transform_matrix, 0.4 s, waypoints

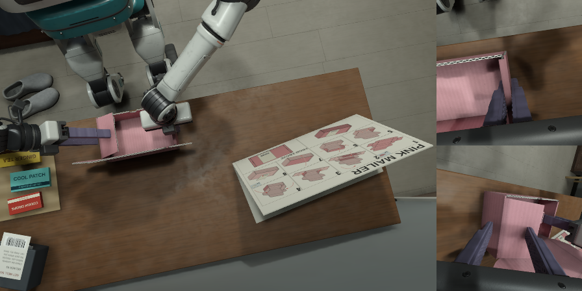R 447 -60 86, 7 67 -74, 7 73 67, 62. L 468 146 17, 1 1 -100, 10 100 1, 9. Camera 705 211 997, -15 5 -99, 29 96 0
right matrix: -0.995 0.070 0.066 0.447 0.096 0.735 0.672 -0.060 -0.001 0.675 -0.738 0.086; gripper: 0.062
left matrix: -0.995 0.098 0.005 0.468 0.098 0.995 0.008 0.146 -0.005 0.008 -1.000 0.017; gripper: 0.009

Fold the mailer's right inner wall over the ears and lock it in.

right matrix: -0.996 0.079 0.043 0.448 0.090 0.873 0.480 -0.050 0.000 0.482 -0.876 0.068; gripper: 0.057
left matrix: -0.996 0.092 0.001 0.468 0.092 0.996 0.007 0.146 0.000 0.007 -1.000 0.016; gripper: 0.000
